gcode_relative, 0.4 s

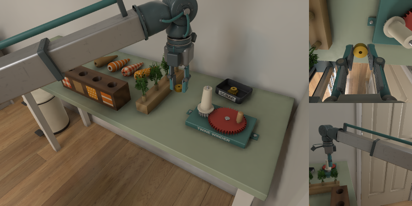R 684 -539 124, 0 -1 -100, 9 -100 1, 26. Base. Camera 208 -781 492, 63 45 -63, 53 -84 -7

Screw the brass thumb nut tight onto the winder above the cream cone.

G91 G1 X8.1 Y-23.0 Z15.6 A0.1 B-0.1 C42.1 S21.5
